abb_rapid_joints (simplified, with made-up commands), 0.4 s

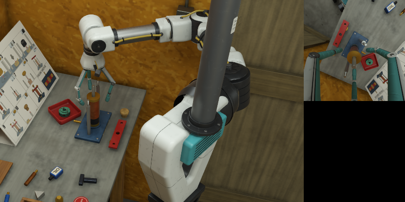R joints 77 51 -86 108 80 -87 30, 558 -236 977, 0 0 -100, 88 47 0, 89, tips 0 -52 200, 44 25 199, -44 25 199. Torso joints 468. Base. Camera -365 636 2078, 45 -60 -66, -76 -65 8
MoveAbsJ [76.9,50.5,-86.3,108.5,79.7,-86.7,29.7], v10, fine, tool0;
g_MoveTo 89.3;
Set_thumb [0.0,-51.6,199.7];
Set_index [44.3,25.2,199.2];
Set_middle [-43.9,25.1,199.1];
Set_torso [467.6];
Set_base [0.0,0.0,0.0];

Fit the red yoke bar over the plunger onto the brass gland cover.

MoveAbsJ [79.6,51.1,-84.3,109.9,82.6,-90.1,30.2], v80, fine, tool0;
Set_index [44.6,25.1,199.1];
Set_middle [-44.3,25.2,199.2];
Set_base [0.0,0.1,0.0];
